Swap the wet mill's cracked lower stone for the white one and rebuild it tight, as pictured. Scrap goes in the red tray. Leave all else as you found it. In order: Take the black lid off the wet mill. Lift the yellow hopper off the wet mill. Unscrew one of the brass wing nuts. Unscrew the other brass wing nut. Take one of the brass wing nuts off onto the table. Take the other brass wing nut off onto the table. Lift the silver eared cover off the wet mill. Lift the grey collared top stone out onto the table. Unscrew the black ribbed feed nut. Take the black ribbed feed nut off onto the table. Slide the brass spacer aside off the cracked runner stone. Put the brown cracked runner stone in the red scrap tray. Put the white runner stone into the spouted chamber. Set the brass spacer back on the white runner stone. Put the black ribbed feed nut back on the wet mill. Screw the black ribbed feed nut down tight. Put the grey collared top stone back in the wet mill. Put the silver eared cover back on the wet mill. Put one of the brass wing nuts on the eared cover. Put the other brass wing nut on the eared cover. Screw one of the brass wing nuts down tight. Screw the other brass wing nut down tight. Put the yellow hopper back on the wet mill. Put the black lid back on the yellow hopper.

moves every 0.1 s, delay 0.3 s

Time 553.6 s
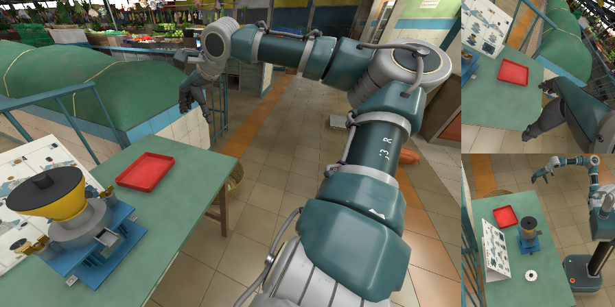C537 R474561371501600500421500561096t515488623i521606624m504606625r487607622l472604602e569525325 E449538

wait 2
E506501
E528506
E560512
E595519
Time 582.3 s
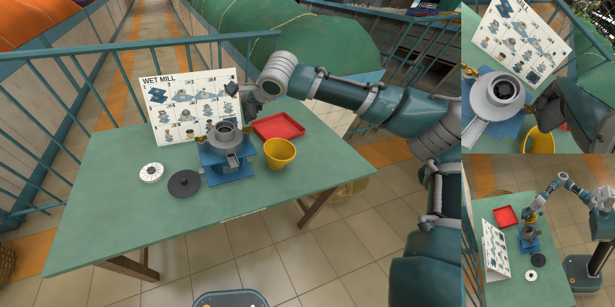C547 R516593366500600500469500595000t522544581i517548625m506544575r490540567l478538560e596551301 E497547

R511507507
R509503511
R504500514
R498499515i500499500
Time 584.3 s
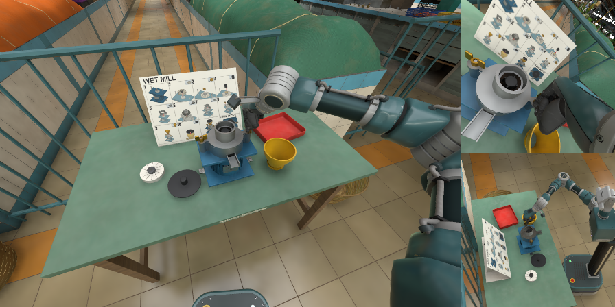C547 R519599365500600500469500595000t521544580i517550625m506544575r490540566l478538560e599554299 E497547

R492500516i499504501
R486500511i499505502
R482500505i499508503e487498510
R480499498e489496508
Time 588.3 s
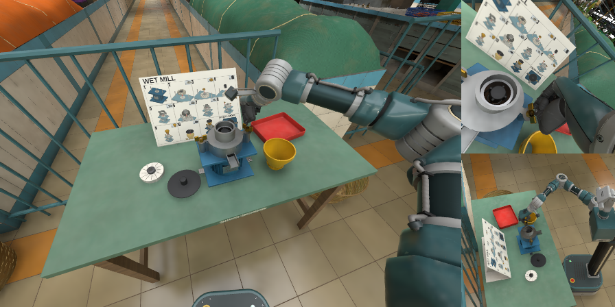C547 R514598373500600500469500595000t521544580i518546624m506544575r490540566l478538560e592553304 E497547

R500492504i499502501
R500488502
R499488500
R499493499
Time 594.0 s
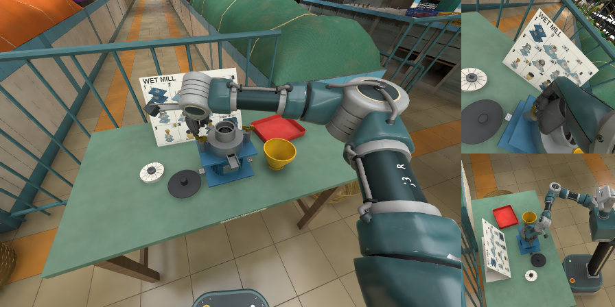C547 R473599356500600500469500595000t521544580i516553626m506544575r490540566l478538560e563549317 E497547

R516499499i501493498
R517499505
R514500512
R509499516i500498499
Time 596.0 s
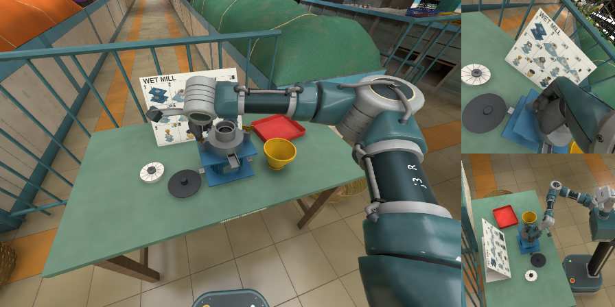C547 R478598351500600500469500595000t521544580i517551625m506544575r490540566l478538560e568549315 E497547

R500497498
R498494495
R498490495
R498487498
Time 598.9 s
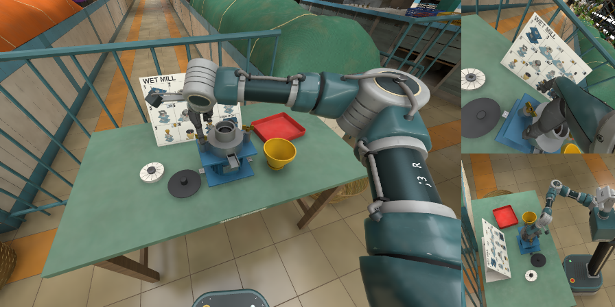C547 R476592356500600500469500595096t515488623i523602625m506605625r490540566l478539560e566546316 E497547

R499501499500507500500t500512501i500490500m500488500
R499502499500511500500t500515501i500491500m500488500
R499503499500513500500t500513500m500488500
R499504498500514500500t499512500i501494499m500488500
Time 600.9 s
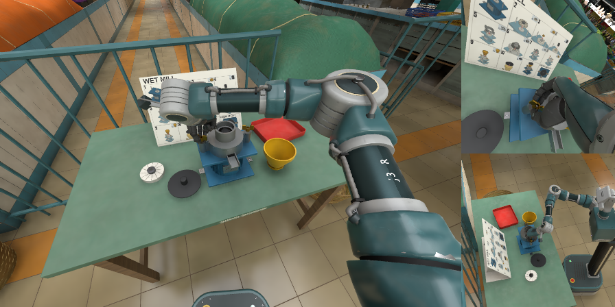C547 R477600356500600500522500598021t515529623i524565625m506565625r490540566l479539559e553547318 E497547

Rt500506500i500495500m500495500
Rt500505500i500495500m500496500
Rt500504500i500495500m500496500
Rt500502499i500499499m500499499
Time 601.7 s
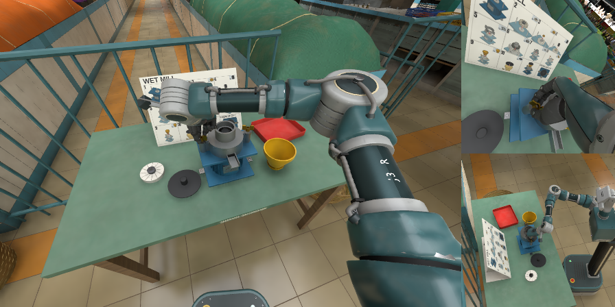C547 R477600356500600500522500598010t515534624i524558625m507560625r490540566l479539559e553547318 E497547

Rt500507498i500498499m500495498r500500497l501501498
Ri500498500l501501498
Rr500500497l500500498
Rr500500497l500500498
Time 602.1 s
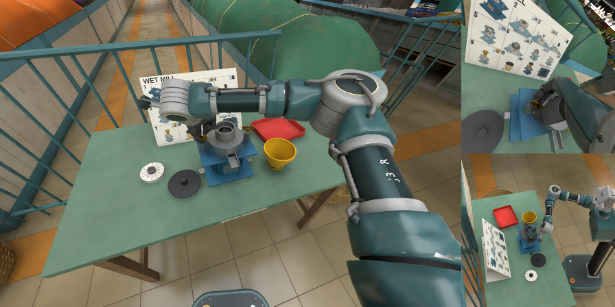C547 R477600356500600500522500598007t516536624i523557624m506559625r490540562l479539556e553547318 E497547

R499499499500499500500
R499499499500493500500r500501497l500501498
R499498499500486500500
R500497499501481500500
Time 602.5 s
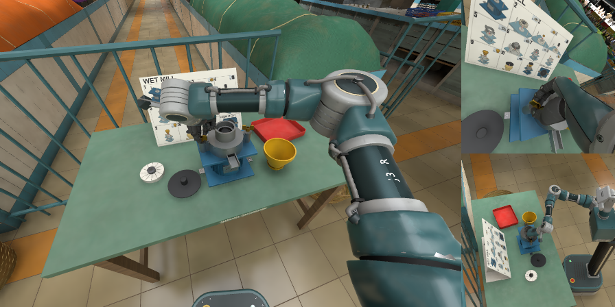C547 R476600356500600500520500598008t516535624i524557625m506559625r490540559l479540553e553547318 E497547

R500497499501480500500t499507498r499501499l500501499
R499498499500480500500
R499498499500481500500t499508497i499497499r500501499l500501499e515501497
R500498499500483501500t500510497m500494498r500501499
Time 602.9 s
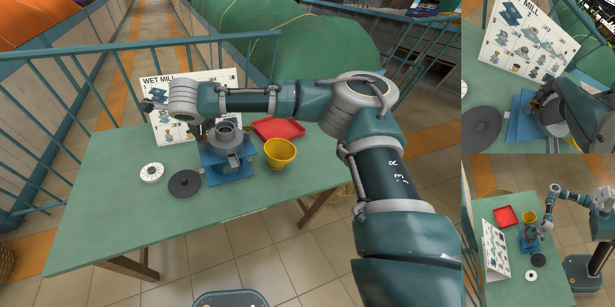C547 R477600356500600500498500600008t516535624i524557625m506559625r490541557l478541552e559548317 E497547

R500496499500485501500t500511497i499496499
R499491499500491500500r500501499
R499486498m499493497
R500486491t500509497
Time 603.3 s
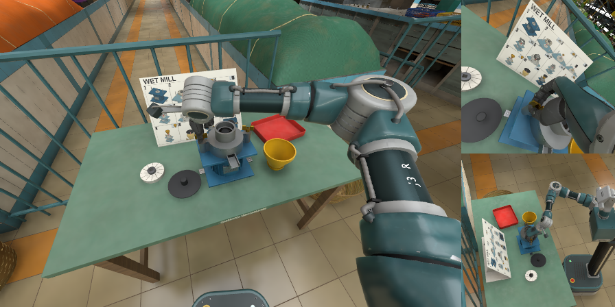C547 R477599356500600500471500596007t515535624i523556625m507559625r490542556l478542551e565549316 E497547

R503493483t500507498i500498499m500494498
R505507472500500500500e509500497
R506520463e511505497
R507530459e511511498
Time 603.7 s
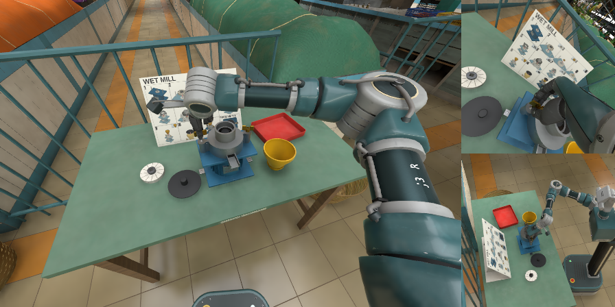C547 R478595352500600500470500596007t515535624i523556625m506559625r490543556l478542551e567547315 E497547

R507535460e508517500
R507540462499499500500e506520500
R506542465
R506544468
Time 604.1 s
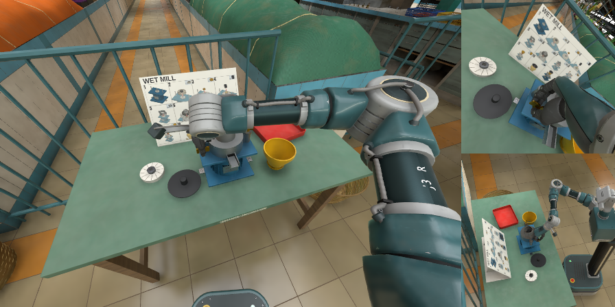C547 R480606338500600501470499595008t515535624i523556625m507559626r490543556l478542551e571551315 E497547

R504545472
R503546479e497529500
R502545485e497525500
R501539492
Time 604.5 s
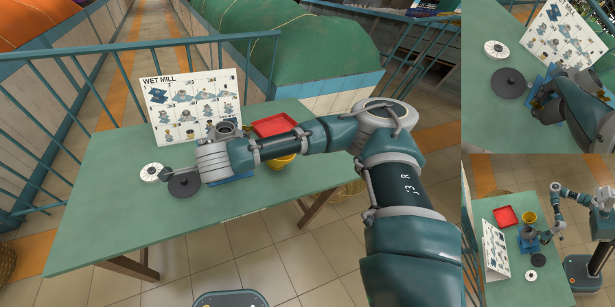C547 R483626324500600500470500595008t515535624i523556625m507559626r490543556l478542551e572561315 E497547

R500532496
R499522499
R499514500
R499506500
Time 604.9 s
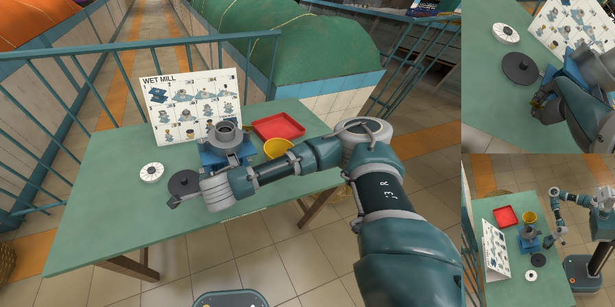C547 R484641321500600500470500595008t515535624i523556625m507559626r490543556l478542551e570571315 E497547

Rt501508498m499493497
hold
hold
Rt500504499i500499500m500497499
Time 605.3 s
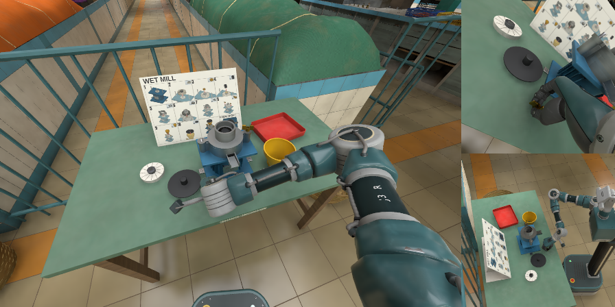C547 R484643321500600500470500595008t515535624i523556625m507559626r490543556l478542551e570573315 E497547

R499499499t499500500i500499500m501500500
R499498499t500499500i500501500m500501500
R499498499t500498500i500502500m500502500
R499497499t500498500i500503500m500502500
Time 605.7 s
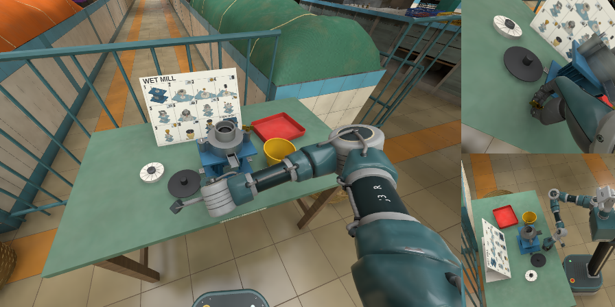C547 R484643321500600500470500595008t515534625i524556625m507559626r490543556l478542551e570573315 E497547

R499496499t500497500i500504500m500503500
R499487499t500492500i500509501m500508500r500499504l501498502
R500476500t500490500i500513501m500511500r500499503l501498503e503483501
R501460501r500498507l501498506e505472501
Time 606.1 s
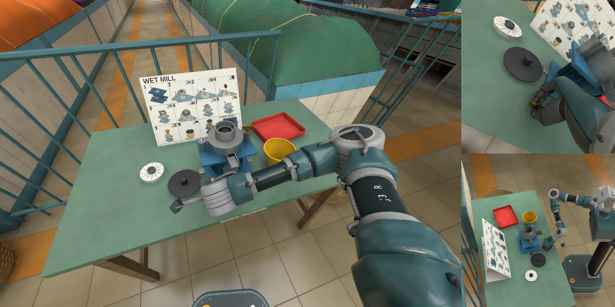C547 R484642321500600500470500595014t515532625i524559625m507562626r490543556l478542551e570573315 E497547

R502449503i500506500m500504500r500499504l500499505e507466500
R503443506500502500500l500499503e509465498
R506442509500503499500t500499500r500500502l500500502e510464495
R510443514500504499500l500500502e514465492
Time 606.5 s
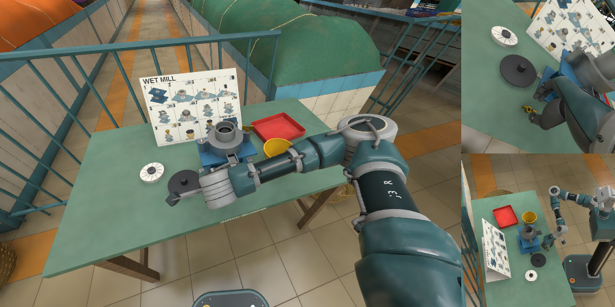C547 R485624322499600500470500595035t515522625i524572626m507572626r490541562l479539557e572562315 E497547

R513448518500505500500r500500502e516473490
R517450526500506500500r500500502e519474488
R520456530500506500500
R524462535500507500500
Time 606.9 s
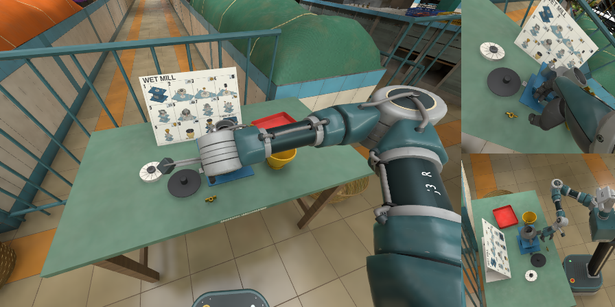C547 R489604328500600500475500597035t515522625i524572626m507572626r490541564l478539559e577549312 E497547

R527468539500509500500r500500501
R530478543500510499500
R531486545501510499500
R532496545501509499500e510501494
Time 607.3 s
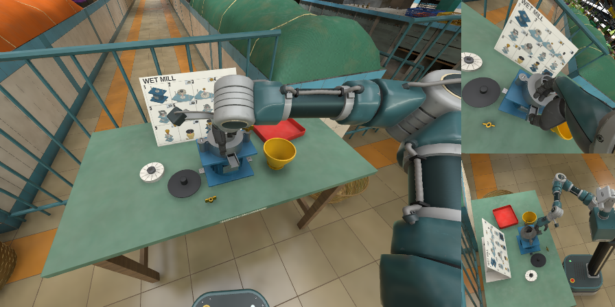C547 R500587344499600500487500599035t515522625i524572626m507572626r490541566l478539559e585543307 E497547

R530503543500509500500
R525509536500508500500
R518514527501506500500
R511514515
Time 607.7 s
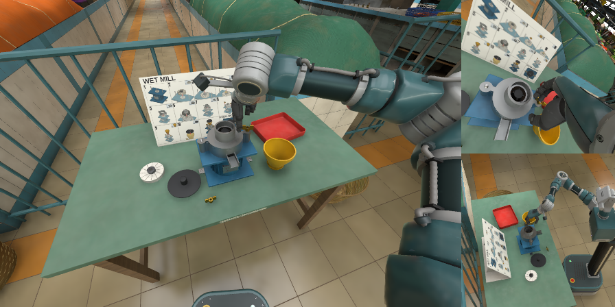C547 R511586361500600499498501600035t515522625i524572626m507572626r490541566l478539559e588543305 E497547

R505511506
R501506501
hold
R499500499
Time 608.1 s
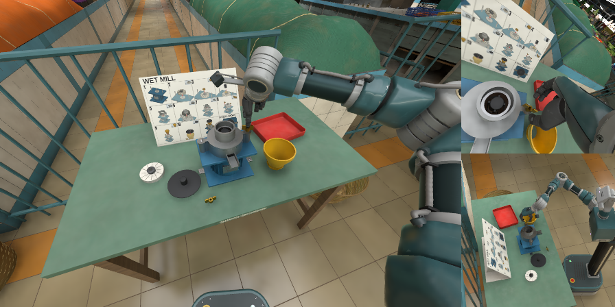C547 R517592369500600500504500600035t515522625i524572626m507572626r490541566l478539559e589547305 E497547

hold
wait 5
R498509499500499500500t500503500i500497500m500497500
R498519498500497500500t500506500i500494500m500494500
R498522498
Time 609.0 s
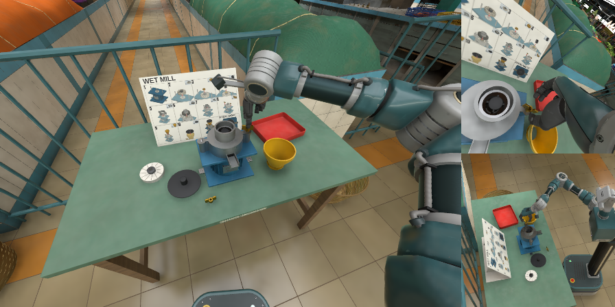C547 R517592369500600500504500600035t515522625i524572626m507572626r490541566l478539559e589547305 E497547

R499516499t500505500i500494500m500494500
R498509499t500505500i500494500m500494500
Rt500505500i500494500m500494500
Rt500505500i500494500m500494500
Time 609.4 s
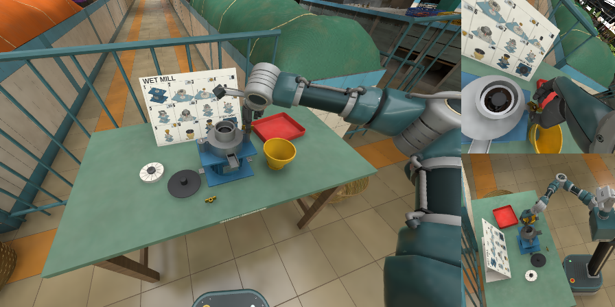C547 R516599369500600500501500600024t515527625i524566626m507566626r490541566l478539559e590551305 E497547

Rt500505500i500494500m500494500
Rt500505500
Rt500502499i500498499m499497499
Rt500507497i499497498m499496497r500500499l501500499
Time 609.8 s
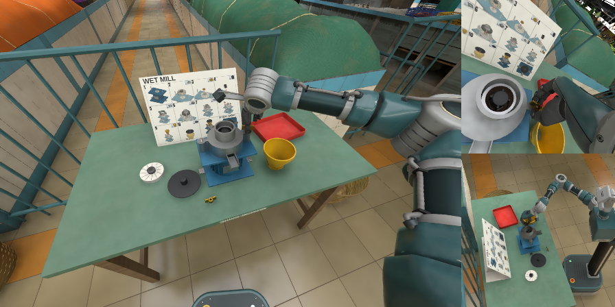C547 R516600369500600500501500600011t515533625i524558626m507559626r490541566l478539559e590551305 E497547

Rt501512496i499496498m499493496r500500497l501500497
Rt501513495i499495498
Rt501510497i499497499r500500497
Rt500507498m500495498r500500497l500500498
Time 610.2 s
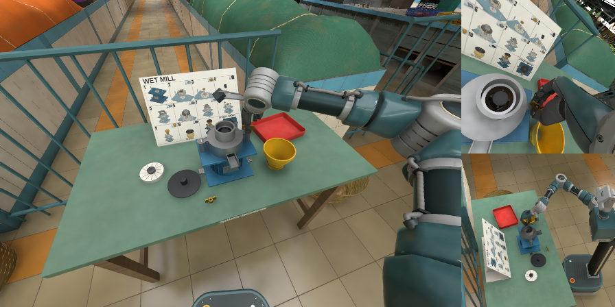C547 R516600369500600500501500600007t515534624i523555625m506558626r490541564l479539557e590551305 E497547

Rl501501498
Ri500498499r500500497l501501498
Rt500508498r500500497l500501498
R500499499500499500500
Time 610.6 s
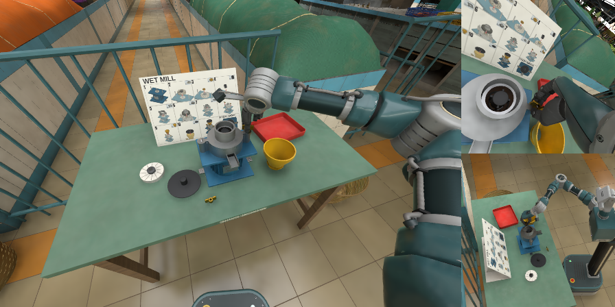C547 R516600369500600500501500600008t515534624i523555625m506559626r490541561l479539555e590551305 E497547

R500498499500492500500r499501497l500500498e504499497
R499497499500485500500
R499497499501481500500l500501498
R499498499501481500500
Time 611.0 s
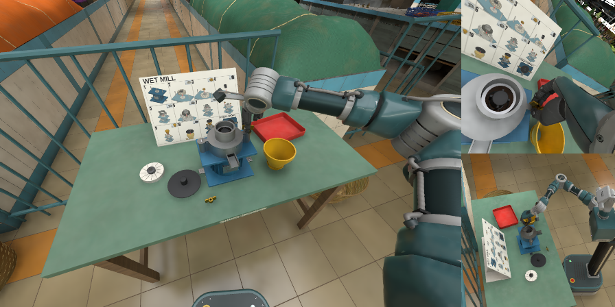C547 R516600369500600500497500600008t515534624i523555624m506559626r490541558l479540553e591551305 E497547

R500498499500481500500r500501499
R499498499500481500500
R499497499500482500500e505500496
R499496499500485500500
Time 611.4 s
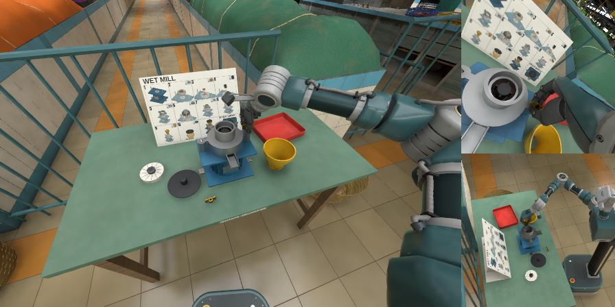C547 R516599369500600500467500594008t515534624i523555624m506559626r490542556l478541551e594552302 E497547

R499490499500491500500
R500486498
R500487491500501500500
R502496482500504500500
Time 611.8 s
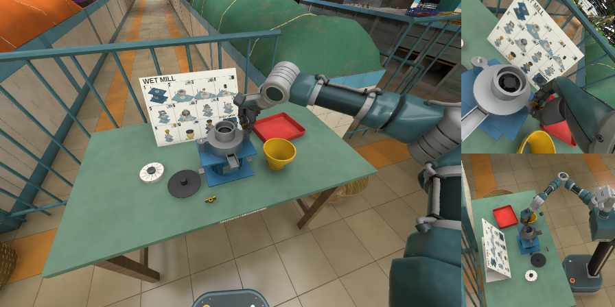C547 R516597369500600500451500587008t515534624i523555624m506559626r490542556l478541551e596552301 E497547

R503510471500506500500
R504523464500506500500
R505532461500506500500m500494497r500501499
R505536462500506500500t500510497m499493497e515513486
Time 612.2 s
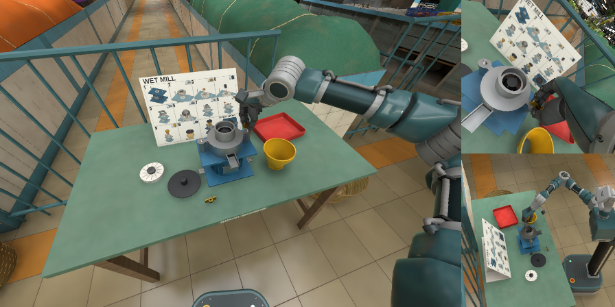C547 R518598361500600500456500590008t515534624i523555624m506559626r490542556l478541551e599552298 E497547

R504539463500505500500t500511496i499497499e511512488
R503541465499505500500t500510497
R503544469499505500500t500507498i500498500m500494497
R503544472499504499500
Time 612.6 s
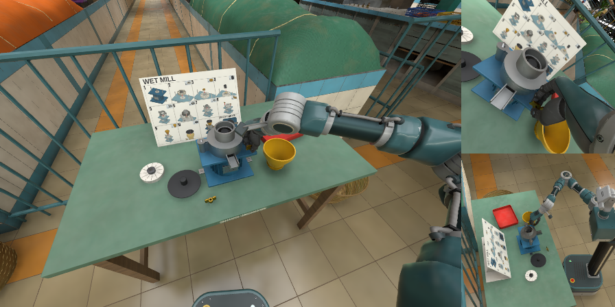C547 R520611348500600501463499593007t515535624i523555624m506559626r490543556l478541551e605557293 E497547

R502545477500503499500t499507498
R501543482500502500500
R500537489
R500530494e499512499
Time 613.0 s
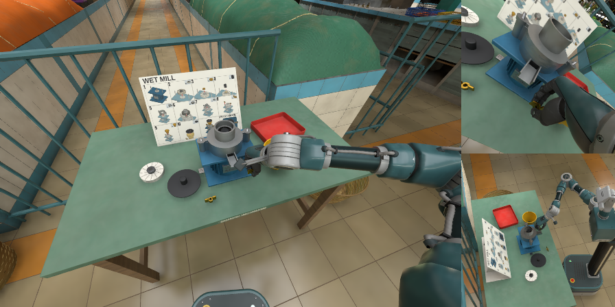C547 R521631336500600500469500595007t515534624i524555625m506558625r490543556l478541551e608565290 E497547

R500521498
R499514499
R499506499
hold
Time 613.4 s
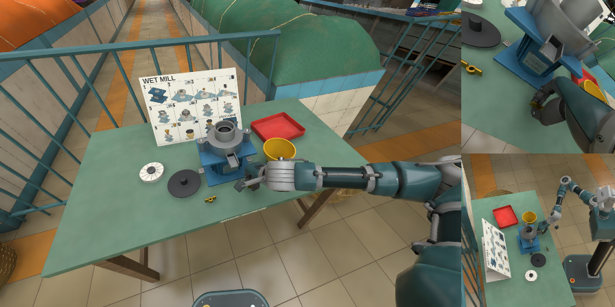C547 R522642334500600499469500595007t515534624i524555625m506558625r490543556l478541551e607572290 E497547

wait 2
Rt500504499i500499500m500497499
R499499499t501500500i500499500m500499500
R499498499t500499500i500501500m500501500
Rt500498500i500502500m500502500
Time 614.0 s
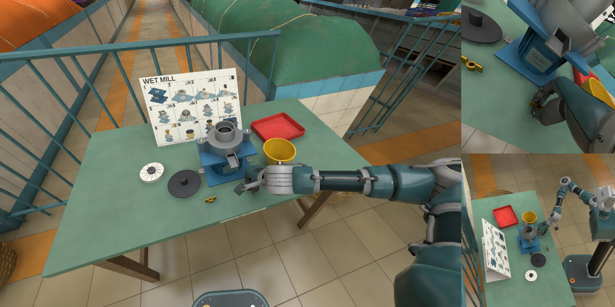C547 R522644334500600500469500595007t515534624i524555625m506559625r490543556l478541551e607573290 E497547

R499497500t499498500i500503500m500503500
R499495500t500497500i500504500m500503500
R500488499t500492500i500511500m500508500r500499504l500500502
R500479499t500487500i500516501m500512500r500499503l500499503
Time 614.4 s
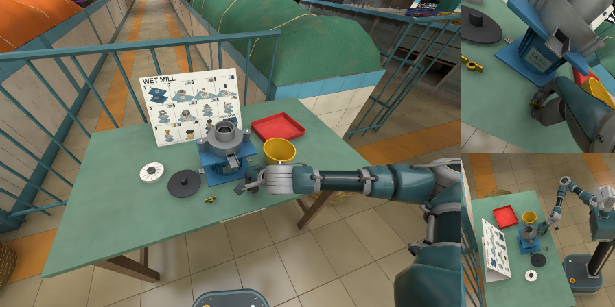C547 R522643334500600499469500595012t515532624i524556625m506561625r490543556l478541551e607572290 E497547

R499465500t500483500i500520501m500516500r500498507l501498506
R499453500t500482500i500520500m500518500r500499504e505477497
R499446500t500482500i500519500m500518500l500500503e505472497
R498446500t500482500i500518500m500518500r500500502l500500503
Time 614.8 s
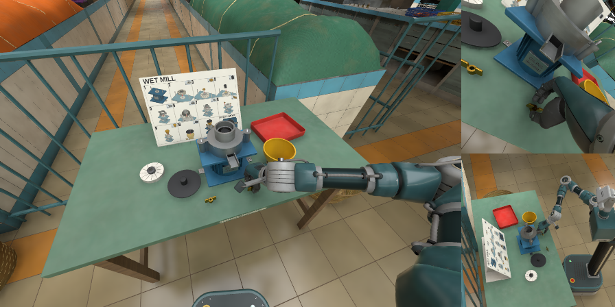C547 R522637334500600500469500595032t515523624i524569625m506570626r490542559l478541553e608569289 E497547

R495446503t500483500i500518500m500518500r500500502l500500502
R493446507t500484498i500515498m500516499
R489448511i500509498r500500502l500500501
R486450514e487476512
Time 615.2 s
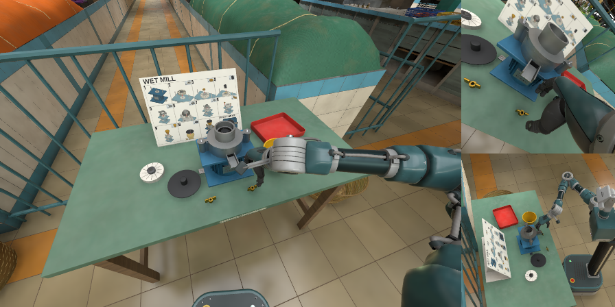C547 R521616334500600500469500595078t515500625i524593626m506593626r490541563l478540558e609558289 E497547

R481454520m500502500e481477517
R477458525e476478520
R472467530
R469475534501501500500
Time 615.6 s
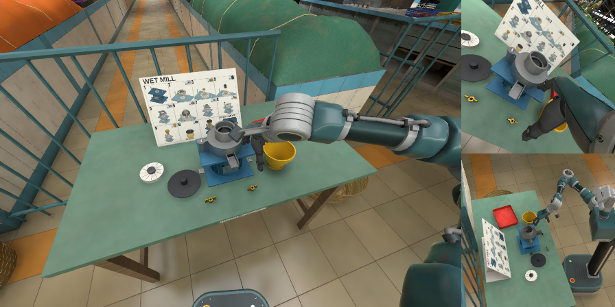C547 R517595339500600500469500595096t515488623i524602626m506606625r490541565l478539559e603549294 E497547

R467488535
R469499533
R476510526
R484516517
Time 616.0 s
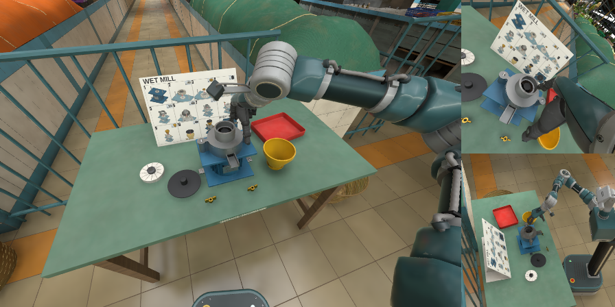C547 R504582354500600499469500595096t515487623i524602626m507606625r490541565l478539559e590543304 E497547

R492517507e493506505
R497513501
R499506499
hold
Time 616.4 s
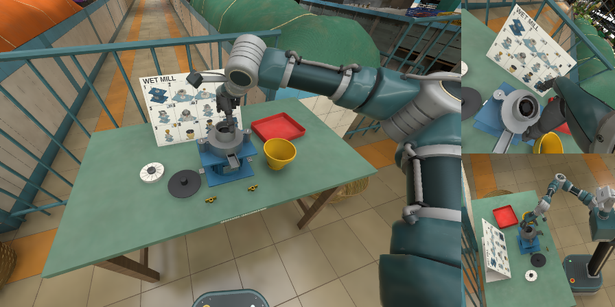C547 R497586362500600499469501595096t515487623i524602626m507606625r490541565l478539559e582545309 E497547

R499500499
hold
hold
hold
hold
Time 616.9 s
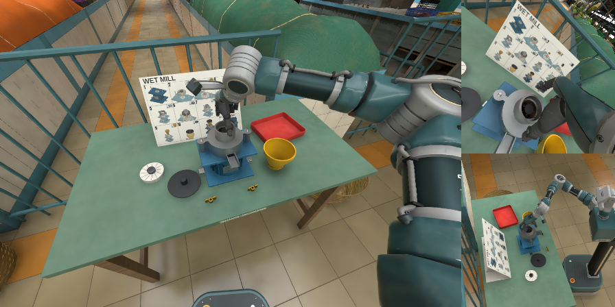C547 R497589362500600500470500595096t515487623i524602625m507606625r490541565l478539559e582546309 E497547

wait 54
R499505499t500508501i500498500m500497500
R499512498t500514501i500492500m500491500
R500518498t500516501i500490500m500488500
R500518498t500514500m500488500
R500515499t500513500i500492499m500488500
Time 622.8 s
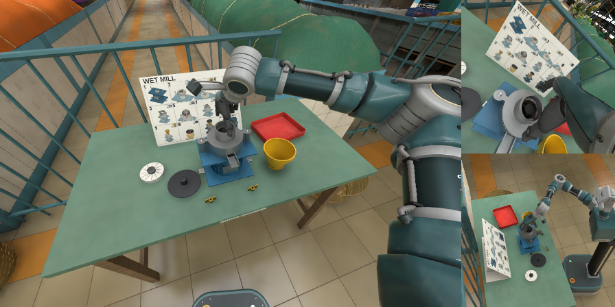C547 R497591362500600500470500595092t515494624i523600626m506603625r490541565l478539559e582547309 E497547

R499510499t500506500i500489500m500488500
R499504499t500502500i500494500m500493500
Rt500513500i500498501m500497500r500500499l501500499
Rt501526497i499494500m500493499r500500497l501500497
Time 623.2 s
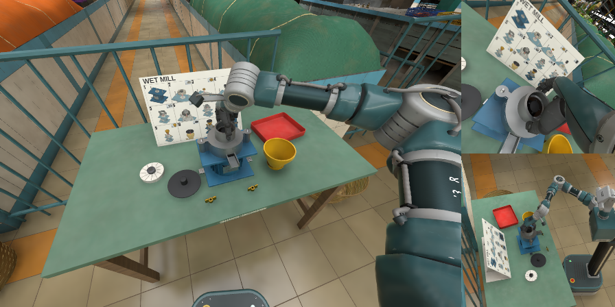C547 R497597362500600500470500595067t515507624i524589625m506590625r490541565l478539559e583550310 E497547

Rt502534495i499489500m500489498
Rt502531495i499487500m500487498r500500497
Rt502531495i499485500m500485498r500500497l500500498
Rl500500498
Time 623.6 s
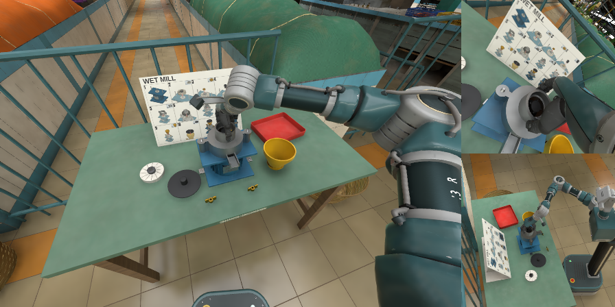C547 R497597362500600500470500595065t515509624i524589626m506590625r490541564l479539558e583550310 E497547

Rr500500497l500501498
Rr500500497l501501498
R499495499
R499488499t501532494r500501498l500501498
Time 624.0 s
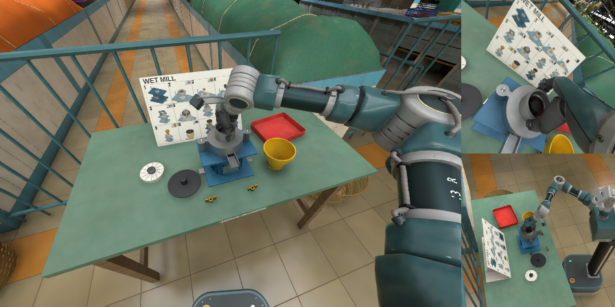C547 R497597362500600500470500595064t515509624i524588626m506589625r490541560l479540555e583550310 E497547

R499481500
R499476499
R499475499t501531494r499501499l500501498e499486498
R497475497
